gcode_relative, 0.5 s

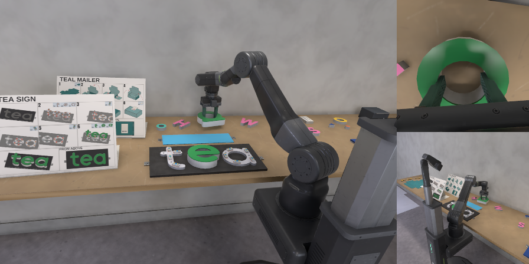R 731 185 49, 0 0 -100, 21 -98 0, 59. Base. Camera -529 520 586, 88 -19 -44, -18 -98 6

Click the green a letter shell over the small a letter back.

G91 G1 X-88.5 Y-11.7 Z41.4 A0.0 B0.1 C29.7 S84.5
